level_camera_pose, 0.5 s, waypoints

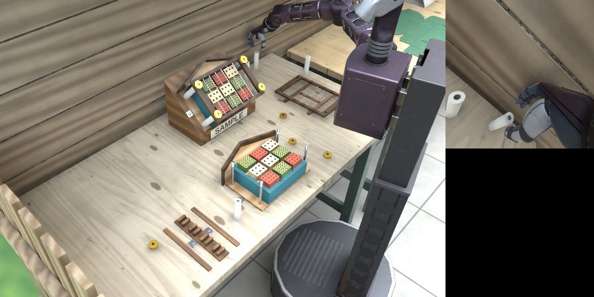R 148 965 1721, 0 100 0, -71 1 70, 43, tips 13 11 104, 20 68 106, 5 67 105, -8 34 56, -18 33 50. Base. Camera 1076, 0 67 74, 100 0 0
R537741680500600500429501570043t500500500i500500500m500500500r500500500l500500500 B500500500

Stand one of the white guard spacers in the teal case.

R537746680500600500429500570034t500506500i500495500m500495500
